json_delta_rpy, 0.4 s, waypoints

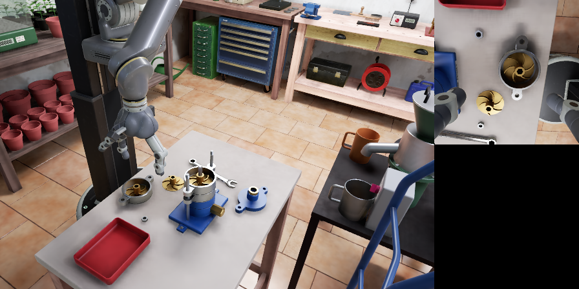R 414 -386 142, 0 0 -100, -100 9 0, 105, tips 0 -65 176, 30 125 157, 0 63 178, -30 125 157. Camera 889 -948 713, -32 75 -58, 90 42 5

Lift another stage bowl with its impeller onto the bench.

{"arm": {"position": {"x": 111.2, "y": 17.6, "z": 73.9}, "rotation": {"roll": 0.3, "pitch": 0.2, "yaw": 0.0}, "thumb": {"thumb_x": 0.0, "thumb_y": -0.2, "thumb_z": 0.0}, "index": {"index_x": 0.0, "index_y": 0.3, "index_z": 0.2}, "middle": {"middle_x": 0.0, "middle_y": -0.1, "middle_z": 0.1}, "ring": {"ring_x": 0.0, "ring_y": 0.5, "ring_z": 0.4}}}
